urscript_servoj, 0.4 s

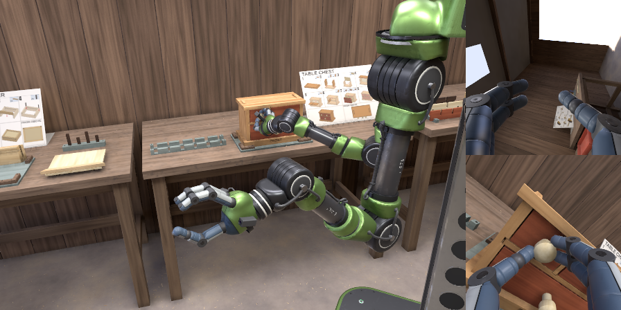R joints -5 7 104 -27 -54 80, 681 -319 956, 65 -76 0, -53 -45 72, 20, tips 0 -19 144, 12 18 146, -12 19 146. L joints 55 0 135 1 -71 0, 390 665 1113, 56 79 25, 15 21 -97, 40, tips 0 29 145, 12 -28 147, -12 -28 147. Torso joints 540. Base. Camera 28 1109 1489, 45 -79 -41, -88 -47 -5
servoj([-0.0904, 0.1301, 1.8168, -0.4650, -0.9437, 1.3910]) # right
rq_move(214) # right
set_thumb([0.000, -0.019, 0.144]) # right
set_index([0.012, 0.018, 0.146]) # right
set_middle([-0.012, 0.019, 0.146]) # right
servoj([0.9677, 0.0034, 2.3646, 0.0109, -1.2361, -0.0068]) # left
rq_move(174) # left
set_thumb([0.000, 0.029, 0.145]) # left
set_index([0.012, -0.028, 0.147]) # left
set_middle([-0.012, -0.028, 0.147]) # left
set_torso([0.540])
set_base([0.000, 0.000, 0.0000])

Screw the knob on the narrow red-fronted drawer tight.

servoj([-0.0748, 0.1047, 1.8198, -0.4330, -0.7988, 1.5180]) # right
rq_move(244) # right
set_thumb([0.000, -0.006, 0.140]) # right
set_index([0.012, 0.007, 0.143]) # right
set_middle([-0.012, 0.008, 0.143]) # right
servoj([0.9668, 0.0036, 2.3652, 0.0098, -1.2371, -0.0063]) # left
